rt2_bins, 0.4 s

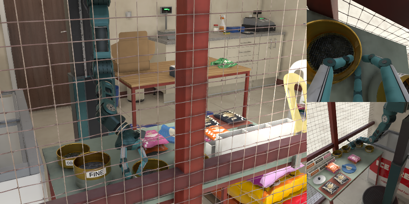R 625 -107 852, 61 -20 -77, -31 -95 0, 26, tips 0 -21 152, 18 10 152, -19 11 152. Camera 1514 -489 1449, -84 44 -32, 47 88 -1

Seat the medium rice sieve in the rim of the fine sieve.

0 128 128 128 128 128 128 229 128 134 128 124 126 128 132 126 128
